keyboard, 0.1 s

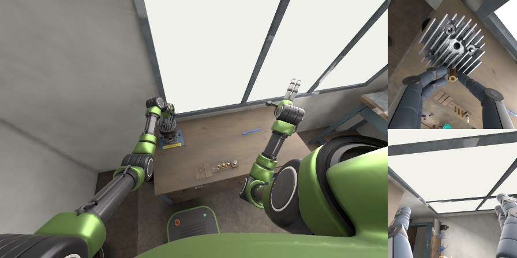R 488 494 561, 46 0 89, 0 -100 0, 126, tips 0 -87 139, 12 86 140, -12 85 140. L -161 753 581, -1 100 0, 67 1 74, 21, tips 0 19 146, 12 -18 146, -12 -18 146. Base. Camera 1029, 0 82 57, 100 0 0

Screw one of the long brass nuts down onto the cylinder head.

R> x1 L> f1 q4
